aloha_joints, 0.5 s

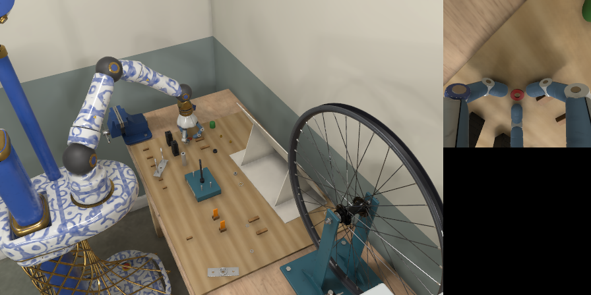R joints -52 51 -40 94 40 50 66, 522 205 12, 0 -1 -100, 34 -94 1, 31, tips 0 -24 132, 20 12 132, -20 11 133. Torso joints 579. Base. Camera 127 -1099 1140, 29 69 -66, 90 -42 -4
[-0.901, 0.898, -0.700, 1.632, 0.701, 0.877, 1.145, 0.22, 0.000, -0.024, 0.132, 0.020, 0.012, 0.132, -0.020, 0.011, 0.133, 0.579, 0.000, 0.000, 0.000]

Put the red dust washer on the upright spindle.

[-0.900, 0.899, -0.700, 1.634, 0.701, 0.875, 1.144, 0.15, 0.000, -0.019, 0.133, 0.016, 0.010, 0.133, -0.016, 0.009, 0.133, 0.579, 0.000, 0.000, 0.000]
